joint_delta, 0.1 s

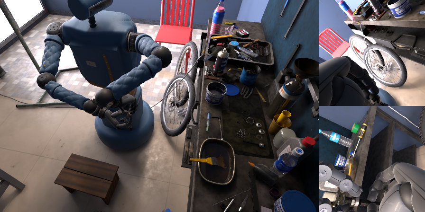R joints 84 -5 -92 71 -83 8 -93, 504 311 85, -42 90 4, 81 40 -44, 0, tips 18 36 108, 24 52 109, 6 45 63, -14 43 56. L joints 128 37 -118 84 126 -115 -157, 506 307 128, 0 0 -100, 95 -32 0, 15, tips 17 -31 123, 25 -62 125, 6 -63 124, -13 -41 66. Torso joints 214. Camera 1057 563 876, -63 -13 -76, -20 98 0

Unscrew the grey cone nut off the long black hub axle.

R502499498500499499503500t506515494i499481482m500500500r500500500 L496519495467567528628501t500498499i500500499m500501500r500500500
